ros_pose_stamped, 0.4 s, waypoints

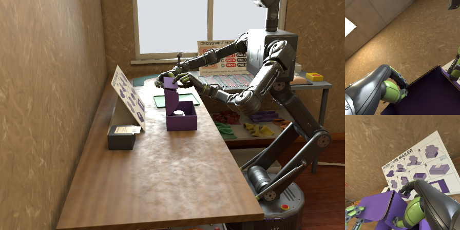R 574 -59 944, 6 95 -31, 100 -7 -3, 66, tips 14 5 124, 24 85 126, 6 86 125, -10 41 66, -22 39 60. L 536 70 984, 97 -5 -23, -23 2 -97, 0, tips 15 -38 124, 23 -52 126, 8 -53 125, -10 -42 56, -22 -42 51. Base. Camera 700 1738 1447, -8 -93 -36, -100 10 -2
right_pose: {position: {x: 0.5735, y: -0.0594, z: 0.9439}, orientation: {x: -0.599, y: -0.545, z: -0.420, w: 0.409}}
right_gripper: {position: 0.0657}
right_thumb: {thumb_x: 0.0138, thumb_y: 0.0049, thumb_z: 0.1242}
right_index: {index_x: 0.0240, index_y: 0.0854, index_z: 0.1256}
right_middle: {middle_x: 0.0058, middle_y: 0.0859, middle_z: 0.1249}
right_ring: {ring_x: -0.0099, ring_y: 0.0406, ring_z: 0.0656}
right_little: {little_x: -0.0216, little_y: 0.0389, little_z: 0.0596}
left_pose: {position: {x: 0.5358, y: 0.0702, z: 0.9837}, orientation: {x: -0.536, y: 0.572, z: -0.449, w: 0.429}}
left_gripper: {position: 0.0000}
left_thumb: {thumb_x: 0.0152, thumb_y: -0.0378, thumb_z: 0.1240}
left_index: {index_x: 0.0234, index_y: -0.0519, index_z: 0.1256}
left_middle: {middle_x: 0.0076, middle_y: -0.0528, middle_z: 0.1253}
left_ring: {ring_x: -0.0104, ring_y: -0.0419, ring_z: 0.0562}
left_little: {little_x: -0.0220, little_y: -0.0421, little_z: 0.0508}
base: {forward: 0.0000, left: 0.0000, turn_left: 0.000}

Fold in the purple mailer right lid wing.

right_pose: {position: {x: 0.5743, y: -0.0545, z: 0.9435}, orientation: {x: -0.600, y: -0.546, z: -0.419, w: 0.408}}
right_gripper: {position: 0.0648}
right_thumb: {thumb_x: 0.0161, thumb_y: 0.0062, thumb_z: 0.1242}
right_index: {index_x: 0.0239, index_y: 0.0854, index_z: 0.1248}
right_ring: {ring_x: -0.0099, ring_y: 0.0405, ring_z: 0.0647}
right_little: {little_x: -0.0214, little_y: 0.0389, little_z: 0.0597}
left_pose: {position: {x: 0.5369, y: 0.0698, z: 0.9784}, orientation: {x: -0.539, y: 0.578, z: -0.443, w: 0.424}}
left_thumb: {thumb_x: 0.0175, thumb_y: -0.0593, thumb_z: 0.1155}
left_index: {index_x: 0.0210, index_y: -0.0419, index_z: 0.1216}
left_middle: {middle_x: 0.0055, middle_y: -0.0415, middle_z: 0.1198}
left_ring: {ring_x: -0.0101, ring_y: -0.0418, ring_z: 0.0564}
left_little: {little_x: -0.0216, little_y: -0.0421, little_z: 0.0507}
base: {forward: -0.0001, left: 0.0001, turn_left: 0.000}
